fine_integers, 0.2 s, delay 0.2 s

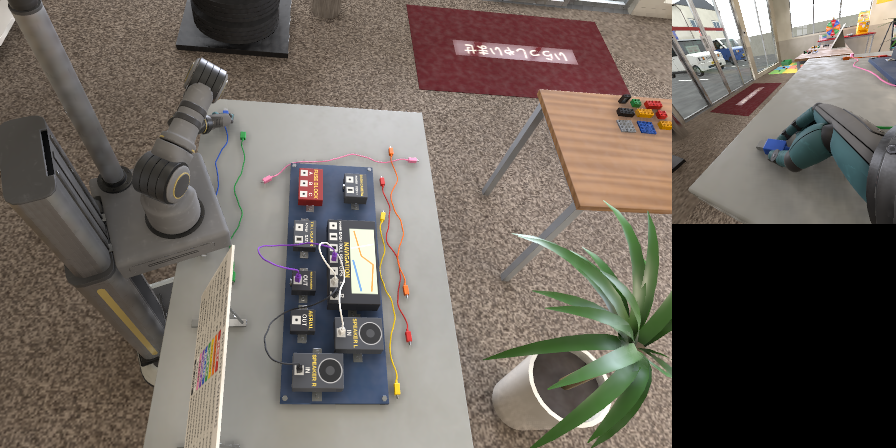R 308 425 11, 31 74 -60, 92 -39 0, 5, tips 12 26 104, 13 50 105, 6 37 56. Base. Camera 89 -705 1184, 29 44 -85, 91 -40 11
30770,42510,1113,-20323,-13427,-10176,496,1216,2571,10406,1317,4994,10477,574,3659,5581,0,0,0

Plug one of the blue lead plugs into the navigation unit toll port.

31044,42264,4515,-20382,-13433,-10212,0,1592,5152,9296,1826,2623,9305,576,3660,5340,-3,-24,1
